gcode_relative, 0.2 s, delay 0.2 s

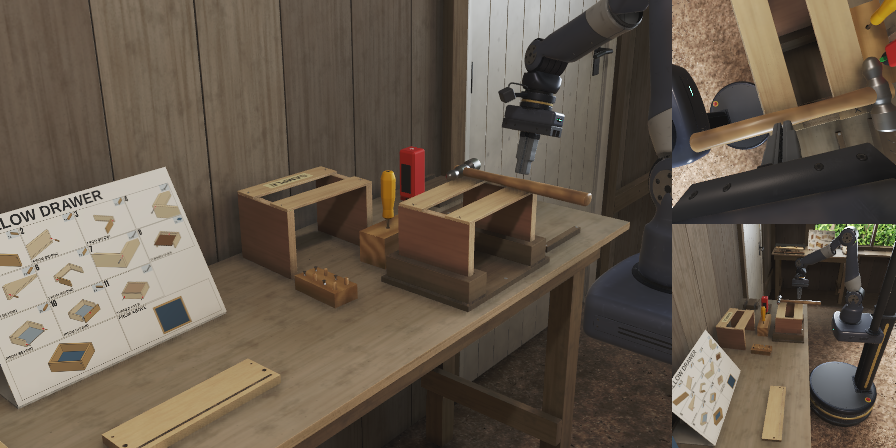R 421 -64 210, 0 30 -95, 100 0 0, 2. Base. Camera -401 1343 714, 65 -67 -36, -73 -68 -3

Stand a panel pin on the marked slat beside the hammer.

G91 G1 X0.6 Y2.1 Z-1.4 A0.0 B0.0 C0.0 S0.2
